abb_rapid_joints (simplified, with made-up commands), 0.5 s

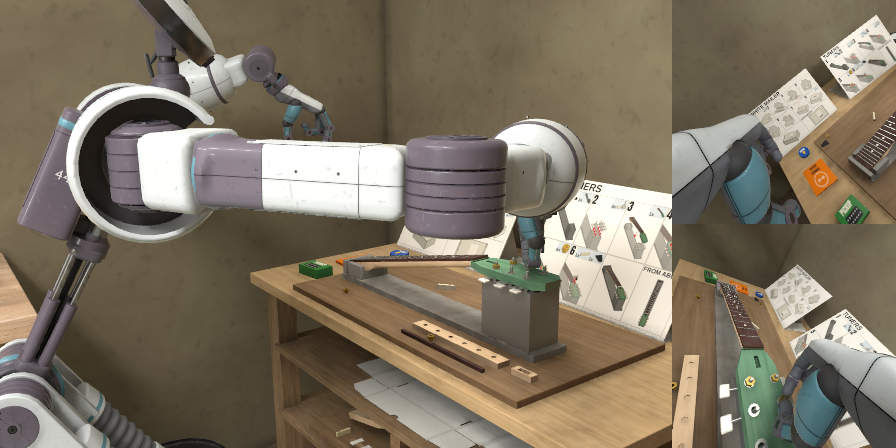R joints 118 55 -94 97 102 -52 -22, 769 -198 171, 0 -1 -100, 51 86 -1, 0, tips 24 43 133, 27 71 136, 9 54 91. L joints 116 97 -68 121 85 -73 26, 562 518 351, 0 0 -100, -100 0 0, 42, tips 22 -16 147, 21 -101 148, 9 -55 93. Torso joints 426. Base. Camera -19 -1274 566, 33 92 -23, 94 -35 -4
T_ROB_R: MoveAbsJ [117.8,54.5,-93.5,97.3,102.1,-51.5,-21.7], v10, fine, tool0;
T_ROB_R: g_MoveTo 0.0;
T_ROB_R: Set_thumb [24.5,43.0,133.4];
T_ROB_R: Set_index [27.2,70.6,135.6];
T_ROB_R: Set_middle [8.9,54.3,91.3];
T_ROB_L: MoveAbsJ [115.6,97.0,-67.9,121.2,84.7,-72.6,26.1], v10, fine, tool0;
T_ROB_L: g_MoveTo 41.6;
T_ROB_L: Set_thumb [21.8,-15.6,146.8];
T_ROB_L: Set_index [21.5,-100.6,148.4];
T_ROB_L: Set_middle [8.9,-54.6,92.8];
Set_torso [426.2];
Set_base [0.0,0.0,0.0];

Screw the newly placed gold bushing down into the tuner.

T_ROB_R: MoveAbsJ [123.5,55.7,-101.0,108.3,68.5,-52.4,38.6], v100, fine, tool0;
T_ROB_R: Set_thumb [25.5,50.1,130.5];
T_ROB_R: Set_index [28.4,63.8,132.2];
T_ROB_R: Set_middle [8.9,53.8,83.3];
T_ROB_L: Set_thumb [20.9,-16.4,146.6];
T_ROB_L: Set_index [21.4,-100.5,148.4];
T_ROB_L: Set_middle [8.9,-54.6,92.3];
